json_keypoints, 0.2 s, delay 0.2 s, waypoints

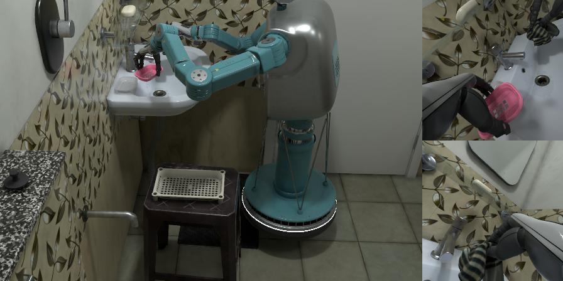R 648 -35 945, 74 19 -65, 67 -17 72, 0, tips 12 37 125, 22 48 125, 3 50 127. L 606 227 928, 4 -1 -100, -96 28 -4, 74, tips 15 -3 125, 21 -92 126, 4 -92 125. Base. Camera -178 1879 1849, 24 -78 -58, -95 -30 1
{"right": {"points": [559.4, -57.6, 1022.8, 641.4, -33.6, 938.0, 654.9, -36.9, 952.4], "thumb": [11.9, 36.8, 125.1], "index": [22.4, 48.4, 125.1], "middle": [2.8, 50.3, 126.6]}, "left": {"points": [601.1, 227.8, 1047.6, 560.5, 239.6, 925.8, 651.0, 213.6, 929.5], "thumb": [14.8, -2.9, 124.7], "index": [21.0, -91.9, 125.7], "middle": [4.0, -92.2, 125.2]}, "base": [0.0, 0.0, 0.000]}

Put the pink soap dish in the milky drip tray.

{"right": {"points": [559.0, -58.0, 1023.7, 640.9, -33.9, 938.8, 654.6, -37.3, 953.4], "thumb": [16.2, 56.8, 118.2], "index": [19.7, 36.8, 120.2], "middle": [4.2, 42.5, 122.6]}, "left": {"points": [621.5, 222.1, 1037.5, 588.5, 228.4, 915.6, 667.1, 217.9, 919.7], "thumb": [16.8, -17.9, 124.7], "index": [20.8, -84.7, 126.3], "middle": [4.0, -86.3, 124.7]}, "base": [-0.3, 0.6, 0.001]}
